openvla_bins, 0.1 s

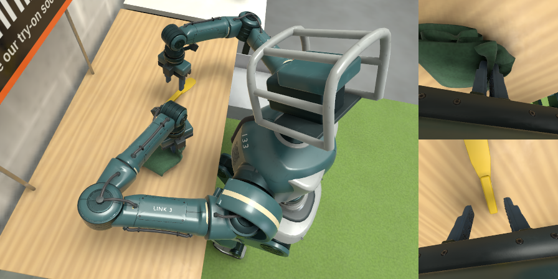R -129 -212 972, -10 48 87, 81 55 -21, 52. L -118 30 899, -9 48 87, 84 -43 33, 6. Base. Camera 1002, 9 -47 -88

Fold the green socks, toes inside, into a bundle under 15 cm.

128 128 128 128 128 128 120 129 128 130 128 128 128 56 128 128 128
